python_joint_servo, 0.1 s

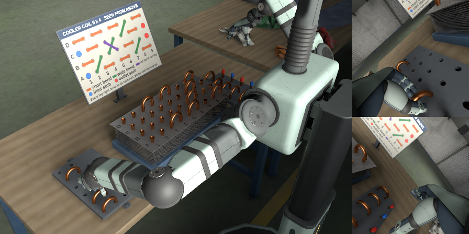R joints 140 -7 -60 116 -60 0 -15, 466 -377 1117, 0 0 -100, 100 1 0, 81, tips 13 -10 103, 18 89 104, 3 90 105, -11 90 102. L joints 135 92 24 95 32 -5 -84, 439 472 908, -1 -18 -98, -100 1 1, 20, tips 13 -2 105, 17 -35 97, 4 -35 94, -8 -27 57. Torso joints 803. Base. Camera -271 883 1838, 51 -59 -63, -75 -66 0
right.servo_j([2.443, -0.124, -1.056, 2.018, -1.050, -0.002, -0.267])
right.gripper.move(0.081)
right.move_thumb(0.013, -0.010, 0.103)
right.move_index(0.018, 0.089, 0.104)
right.move_middle(0.003, 0.090, 0.105)
right.move_ring(-0.011, 0.090, 0.102)
left.servo_j([2.352, 1.602, 0.426, 1.652, 0.564, -0.080, -1.458])
left.gripper.move(0.020)
left.move_thumb(0.013, -0.002, 0.105)
left.move_index(0.017, -0.035, 0.097)
left.move_middle(0.004, -0.035, 0.094)
left.move_ring(-0.008, -0.027, 0.057)
torso.move(0.803)
base.move(0.000, 0.000, 0.000)

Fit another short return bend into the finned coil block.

left.servo_j([2.348, 1.602, 0.422, 1.653, 0.555, -0.079, -1.459])
